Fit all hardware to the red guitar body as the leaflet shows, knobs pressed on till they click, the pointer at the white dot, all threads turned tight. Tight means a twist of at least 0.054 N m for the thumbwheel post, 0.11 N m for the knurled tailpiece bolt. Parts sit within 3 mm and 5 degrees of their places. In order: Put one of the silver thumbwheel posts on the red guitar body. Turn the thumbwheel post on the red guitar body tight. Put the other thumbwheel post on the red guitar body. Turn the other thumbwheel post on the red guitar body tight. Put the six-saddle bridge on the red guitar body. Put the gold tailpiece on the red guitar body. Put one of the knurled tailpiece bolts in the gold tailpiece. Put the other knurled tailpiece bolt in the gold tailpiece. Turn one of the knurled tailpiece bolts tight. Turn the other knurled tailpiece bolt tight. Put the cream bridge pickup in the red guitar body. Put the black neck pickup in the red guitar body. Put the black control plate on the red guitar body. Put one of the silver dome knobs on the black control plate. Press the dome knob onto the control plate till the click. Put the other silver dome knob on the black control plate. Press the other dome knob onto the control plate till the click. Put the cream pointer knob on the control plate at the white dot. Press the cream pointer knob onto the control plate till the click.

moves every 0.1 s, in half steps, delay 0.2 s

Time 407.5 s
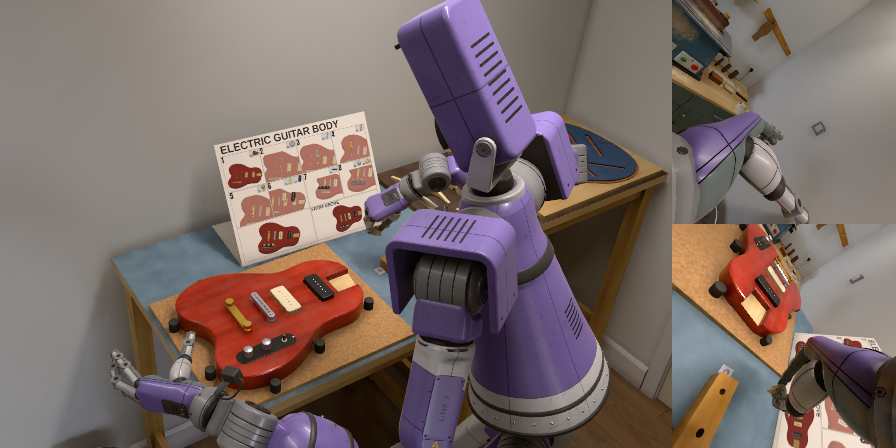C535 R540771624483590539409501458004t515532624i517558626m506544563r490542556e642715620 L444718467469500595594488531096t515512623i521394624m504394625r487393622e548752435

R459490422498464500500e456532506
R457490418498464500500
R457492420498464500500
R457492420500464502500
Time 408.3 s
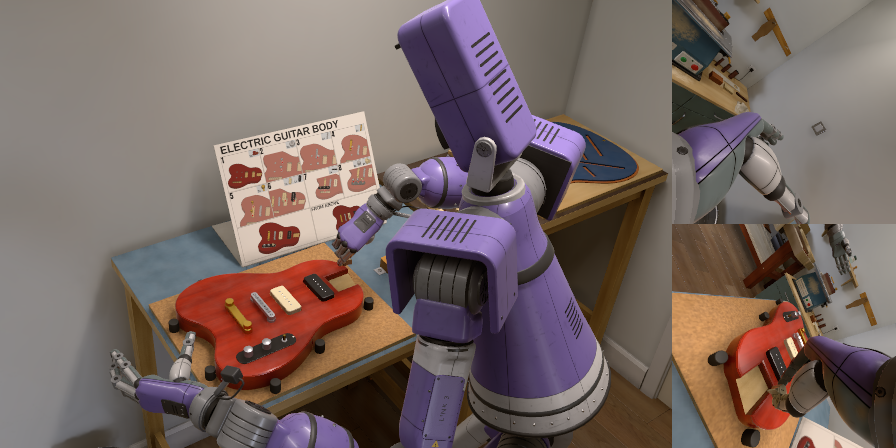C535 R520768589465591524445501416004t515532624i516558626m506544563r490543556e618731621 L444718467469500595594488531096t515512623i521394624m504394625r487393622e548752435

R457496418500464500500
R455496420498464500500
R455496420498464500500
R457498420500464500500
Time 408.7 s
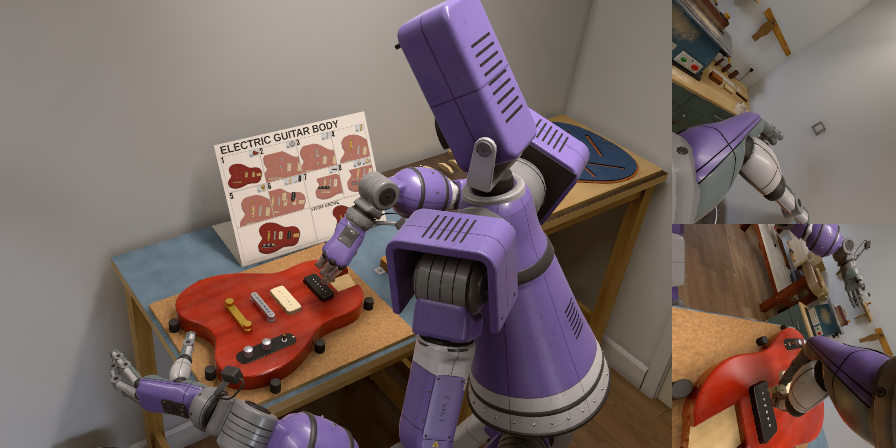C535 R511767571460591513469501405004t517532624i516558626m506544563r490543556e600738616 L444718467469500595594488531096t515512623i521394624m504394625r487393622e548752435

R457500420500466500500
R454500416500466500500e412514452
R455504418500472500500
R459506422500480500500
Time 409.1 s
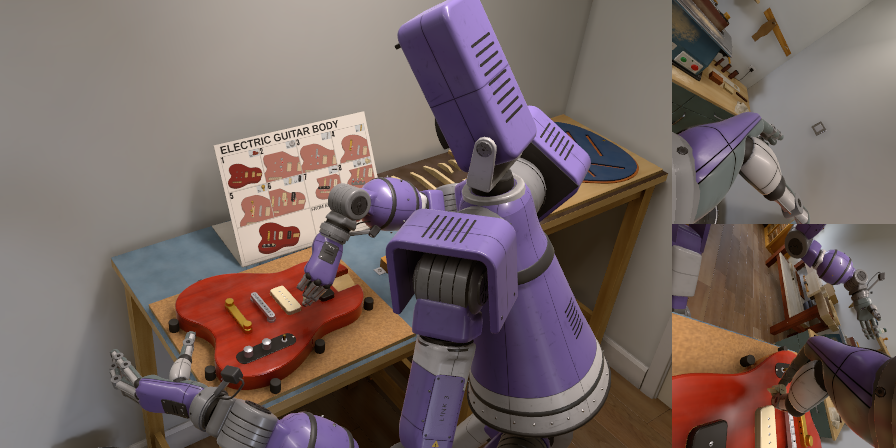C535 R499767550458591501498501400004t517532624i516558626m506544563r490543556e581742608 L444718467469500595594488531096t515512623i521394624m504394625r487393622e548752435

R469512441500490500500
R480520463498496500500
R489520480t500517494
R496510492
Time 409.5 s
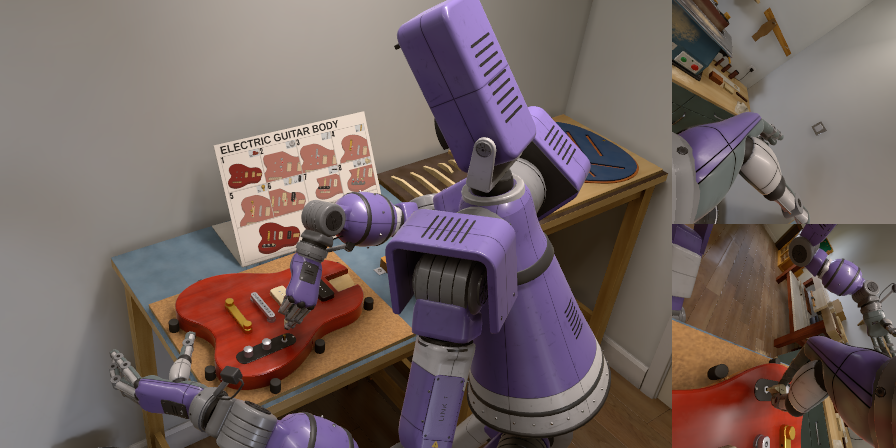C535 R493771539459591498506500400004t517532624i516558626m506544563r490543556e570743599 L444718467469500595594488531096t515512623i521394624m504394625r487393622e548752435

hold
hold
hold
hold
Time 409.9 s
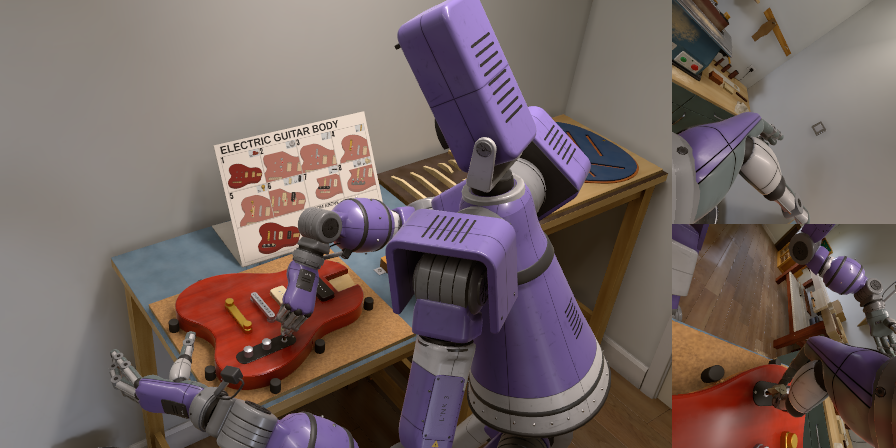C535 R493771538458591498506500400004t516532624i516558626m506544563r490543556e570744598 L444718467469500595594488531096t515512623i521394624m504394625r487393622e548752435

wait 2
R500500500500498500500
R500502502498496500500
R498502502498494500500
R498502502496494500500
R500500500496492500500
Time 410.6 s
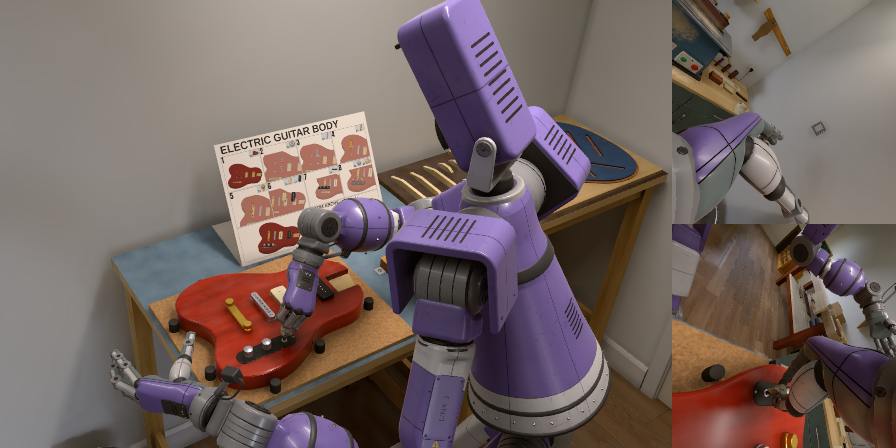C535 R493772538459591496508499400004t516532624i516558626m506544563r490543556e569743599 L444718467469500595594488531096t515512623i521394624m504394625r487393622e548752435

R500502500496492500500
R498502502498494500500
R500502502496494500500
R500502500
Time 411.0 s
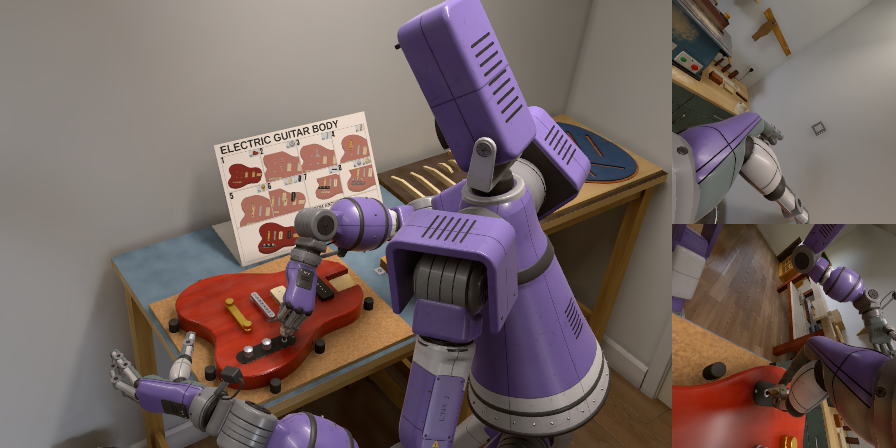C535 R492772538459591491514496401004t516532624i516558626m506544563r490543556e569743599 L444718467469500595594488531096t515512623i521394624m504394625r487393622e548752435

R500506500498498500500
R500506500500498500500
R500506500
R500506500
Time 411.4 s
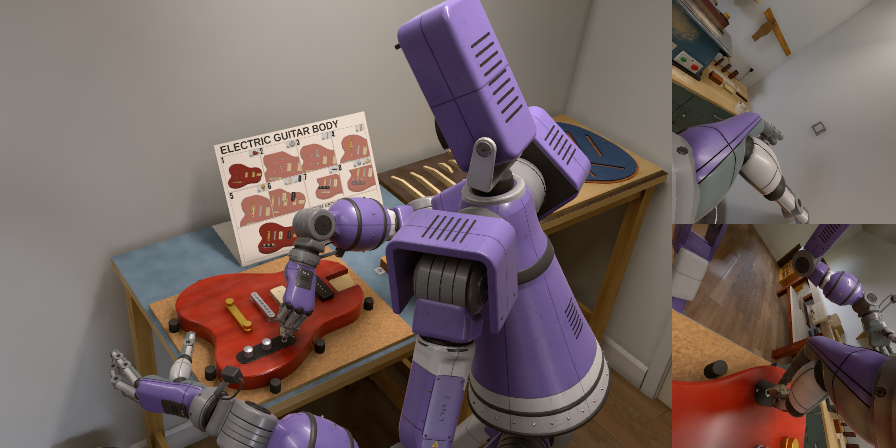C535 R493773538459591489516495401004t516532624i516558626m506544563r490543556e569743599 L444718467469500595594488531096t515512623i521394624m504394625r487393622e548752435

R500506500
R500506500
R500508500
R500510500
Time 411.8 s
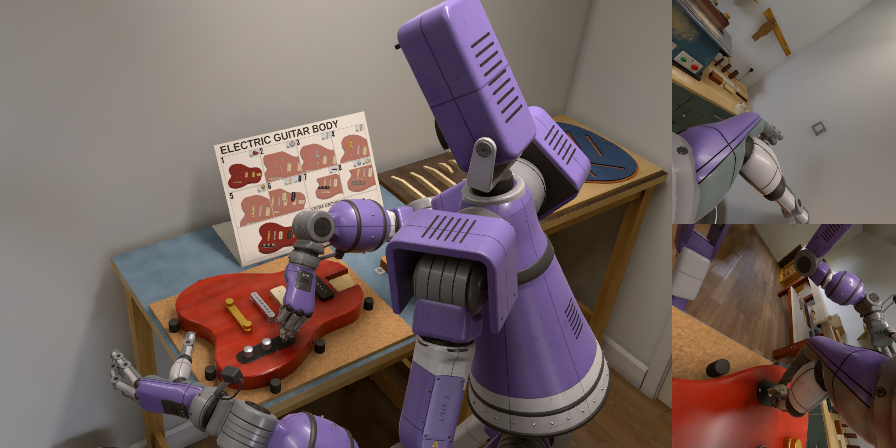C535 R493774538459591489516495401004t516532624i516558626m506544563r490543556e569743598 L444718467469500595594488531096t515512623i521394624m504394625r487393622e548752435

R500508500
R500504500
R500504500
hold
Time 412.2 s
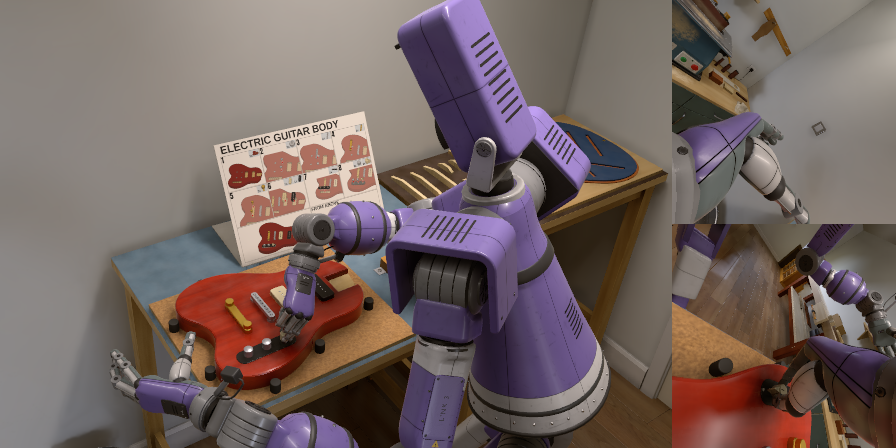C535 R493776538459591489516495401004t516532624i516558626m506544563r490543556e570744598 L444718467469500595594488531096t515512623i521394624m504394625r487393622e548752435

hold
Rt500512496i502486495
Rt500504499i501495499
Rt500499500i500501500
Rt500499500i500501500
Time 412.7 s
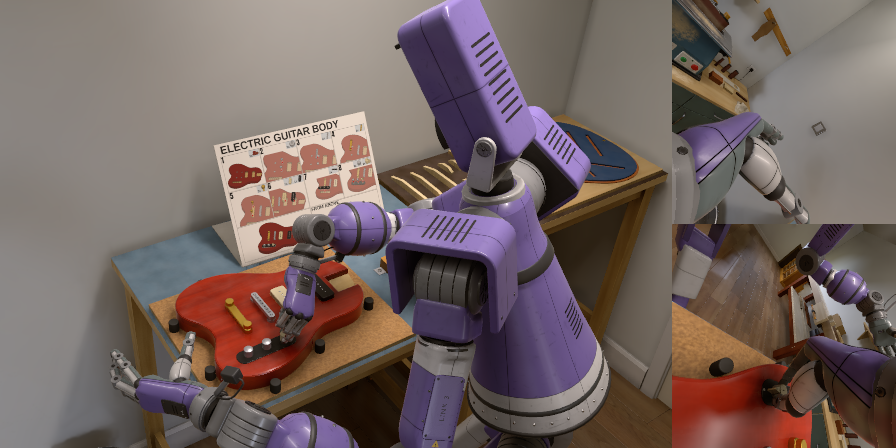C535 R493776538459591489516495401005t515531624i516558626m506544563r490543556e570744598 L444718467469500595594488531096t515512623i521394624m504394625r487393622e548752435

Rt501498500i500502500
Ri500502500
Rt500495500i499507499m500500502r500499501
Rt500493500i499509499m500499505r500499505
Rt499496500i499507499m500499504r500497507
Rt500499500m500499507r500498507
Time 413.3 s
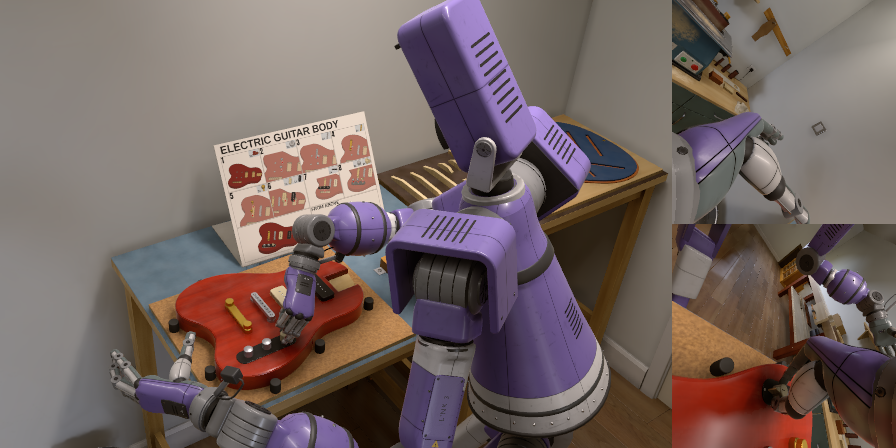C535 R493776538459591489516495401014t515526624i515565625m507544565r490542557e570744598 L444718467469500595594488531096t515512623i521394624m504394625r487393622e548752435

Rr500499505
Rt500501500m500500505r500500503
Ri500499500r500500502
Rm500500502
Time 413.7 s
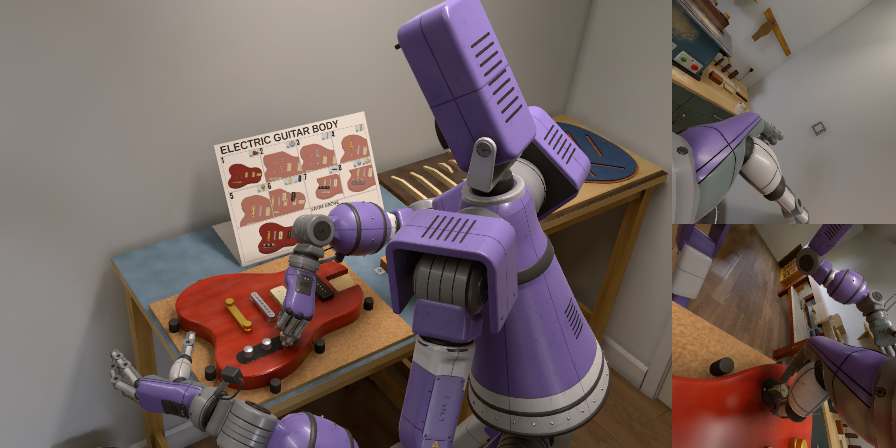C535 R493776538459591489516495401016t515525624i515569625m507543572r490541565e570744598 L444718467469500595594488531096t515512623i521394624m504394625r487393622e548752435

hold
R500498500m500501501
R500482500
R500468502502502500500
R499472514510504500500
R499484524516508503500
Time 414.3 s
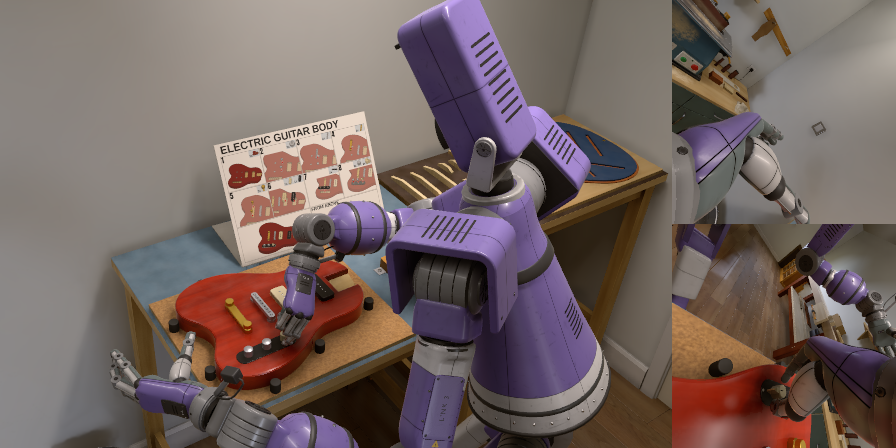C535 R493772538459591490516496401016t515525624i515568625m507544574r490540566e569743599 L444718467469500595594488531096t515512623i521394624m504394625r487393622e548752435

R499496524516508503500
R499506518514506503500
R500508508
hold
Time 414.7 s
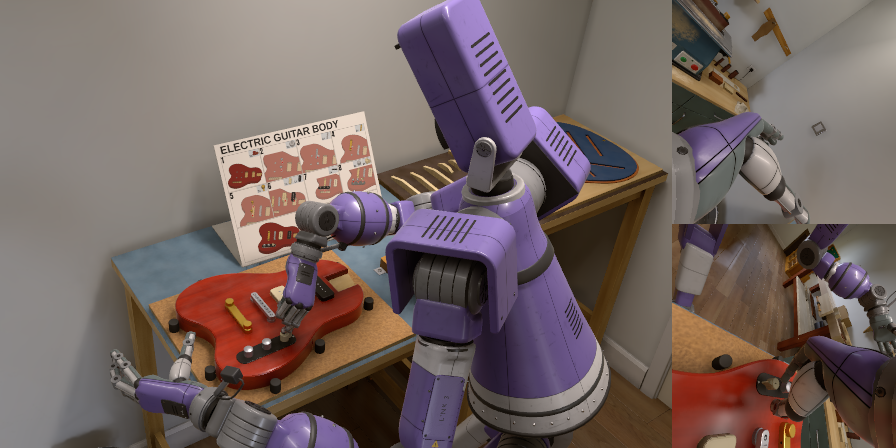C535 R492771543457590501511506401016t515525624i515568625m507544574r490540566e569741601 L444718467469500595594488531096t515512623i521394624m504394625r487393622e548752435

hold
hold
R500502500
R500508500
R500512500
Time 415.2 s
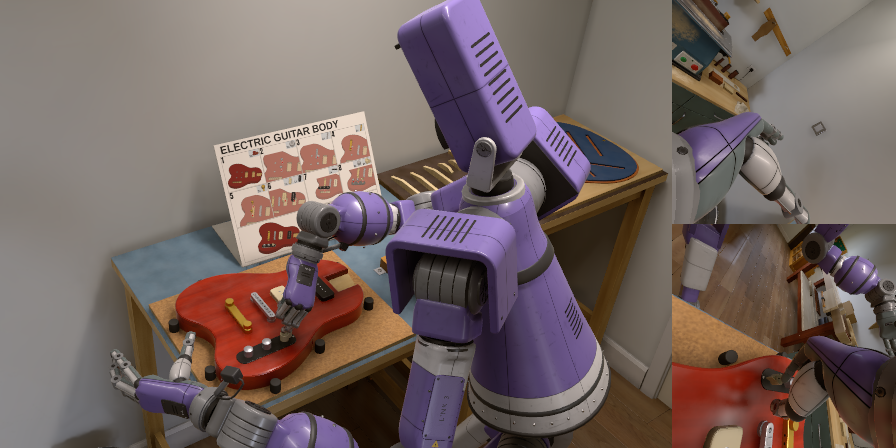C535 R492772544457590503510508401016t515525624i515568625m507544574r490540566e569741601 L444718467469500595594488531096t515512623i521394624m504394625r487393622e548752435

R500516500
R500516502
R500518504
R500518504i501503501
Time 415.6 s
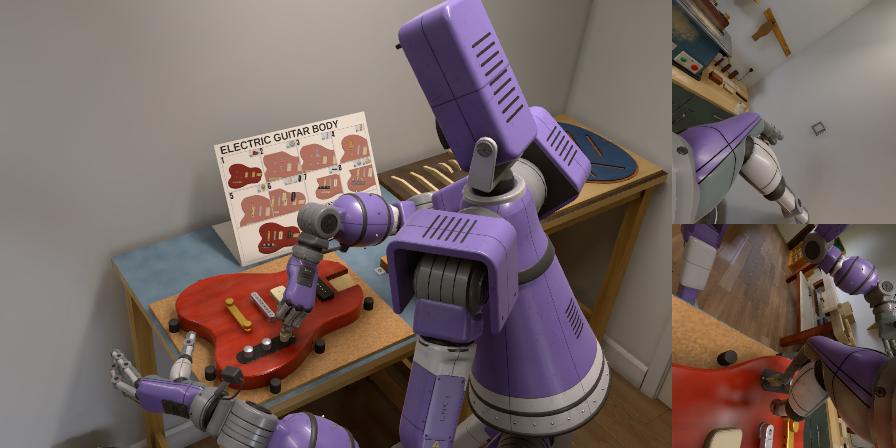C535 R492772543456590502510507401015t515525624i515566624m507544574r490540566e569742601 L444718467469500595594488531096t515512623i521394624m504394625r487393622e548752435

hold
R500518504i501503502
Ri501504502
hold
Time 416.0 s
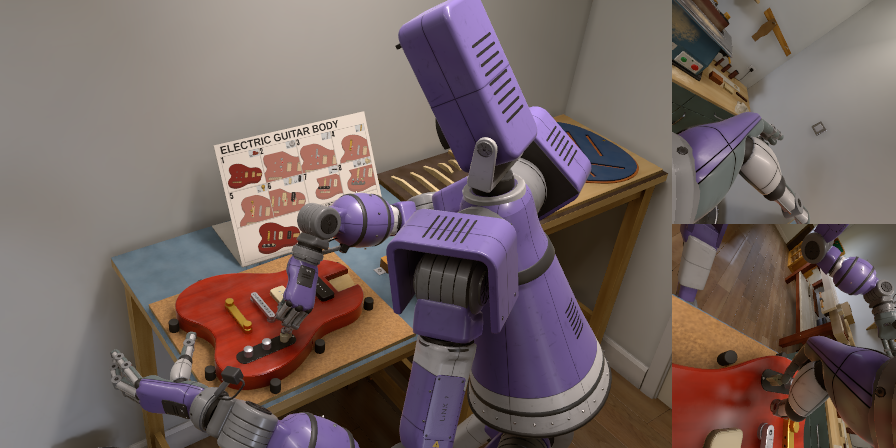C535 R492772543456590501510506401015t515525624i515566625m507544574r490540566e569742601 L444718467469500595594488531096t515512623i521394624m504394625r487393622e548752435

hold
R498488504t500497500i501508502
R500474508504502496500t500492500i501516501
R504456504500506498500t500487500i501518499
R514448503494512498500t500487500i500511499
R522452503488518497500i499504499
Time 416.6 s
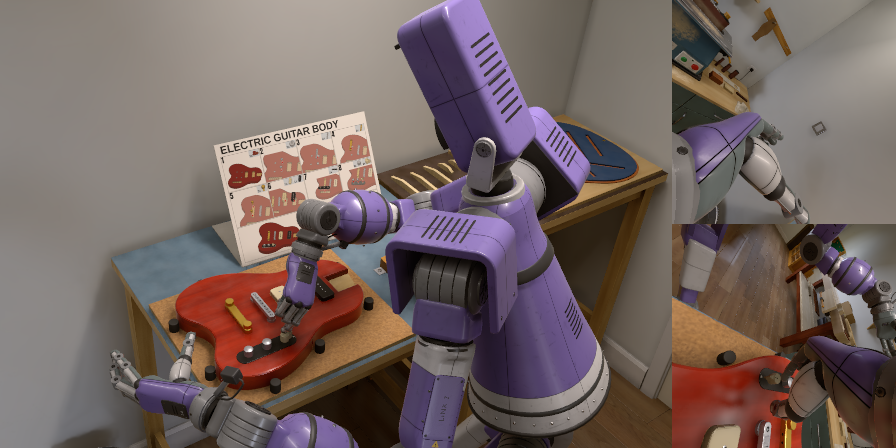C535 R492768544458591503509507401025t515520624i516577626m507544574r490540566e568740602 L444718467469500595594488531096t515512623i521394624m504394625r487393622e548752435

R528460503486524495500
R528464501484526495500
R530466501484528495500
R530466503484528495500
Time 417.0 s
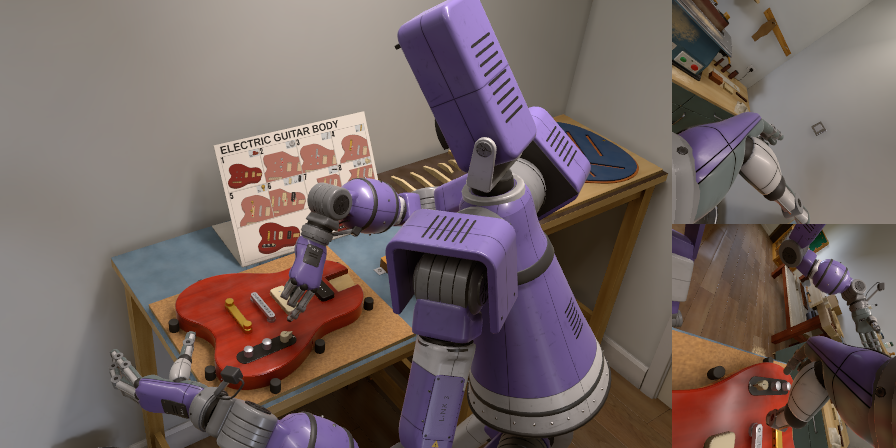C535 R498757545460592500491497400040t515509624i515584625m507544574r490540566e573741605 L444718467469499595594488531096t515512623i521394624m504394625r487393622e548752435

R530466505484526493500
R528470505486524495500
R522474505488520495500
R514486501492512498500
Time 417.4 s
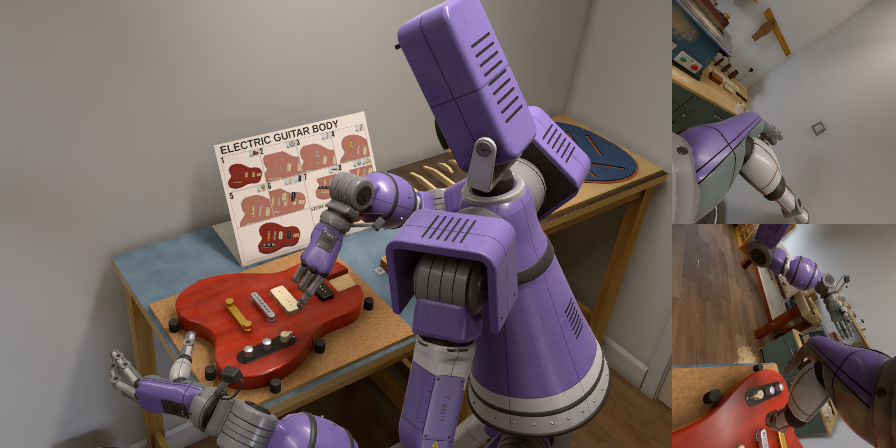C535 R504751545463593498474487404040t515509624i515584625m507544574r490540566e580742607 L444718467469499595594488531096t515512623i521394624m504394625r487393622e548752435

R504496500
hold
hold
hold
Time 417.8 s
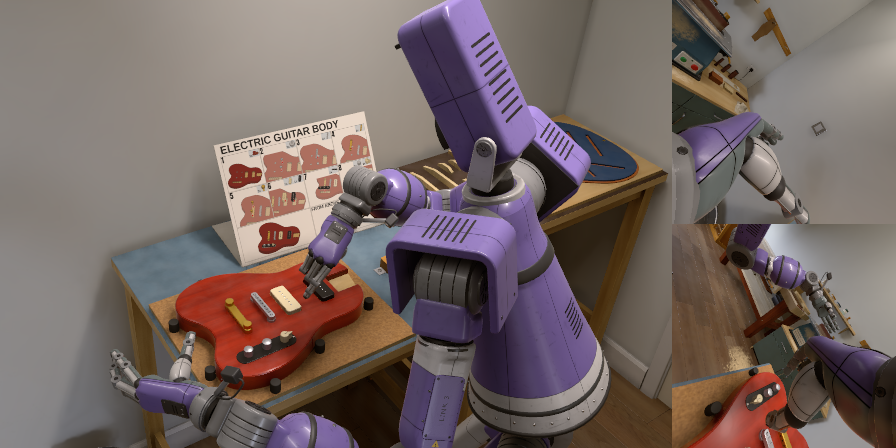C535 R507748545464593496466483407040t515509624i515584625m507544574r490540566e581743607 L444718467469499595594488531096t515512623i521394624m504394625r487393622e548752435

hold
hold
hold
hold
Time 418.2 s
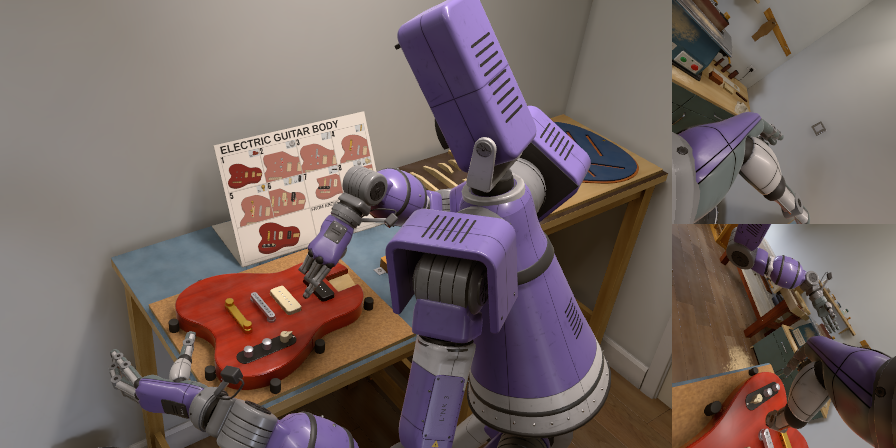C535 R507748546464593496466483407040t515509624i515584625m507544574r490540566e581743607 L444718467469500595594488531096t515512623i521394624m504394625r487393622e548752435

hold
hold
hold
hold
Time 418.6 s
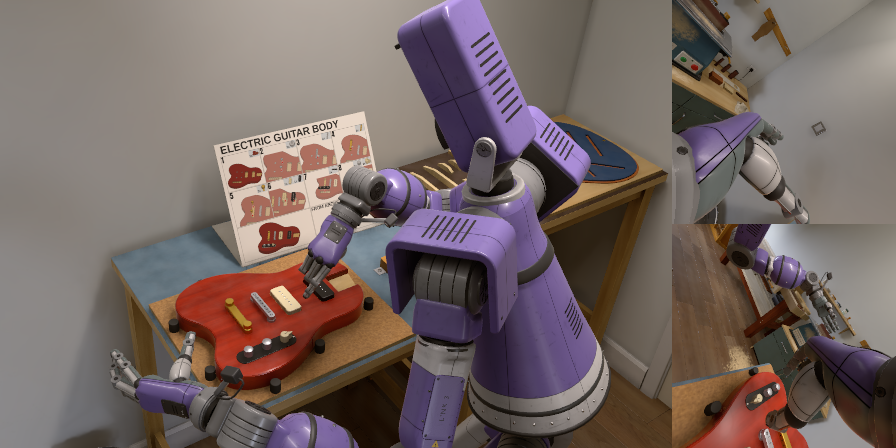C535 R507748546464593496466483407040t515509624i515584625m507544574r490540566e581743607 L444718467469500595594488531096t515512623i521394624m504394625r487393622e548752435

done
